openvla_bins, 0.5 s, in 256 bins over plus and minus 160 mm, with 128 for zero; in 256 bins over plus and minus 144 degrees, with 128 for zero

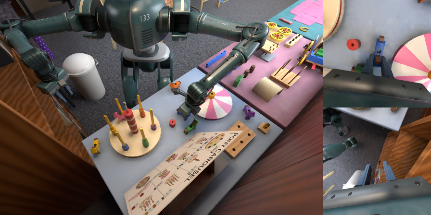R -427 -52 738, 4 55 83, -34 79 -51, 35. L 123 34 816, -7 46 89, 75 -56 35, 22. Base. Camera 750, -3 -56 -83

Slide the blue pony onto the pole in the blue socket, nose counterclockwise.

128 128 128 128 128 128 80 115 115 65 128 127 126 1 128 128 128
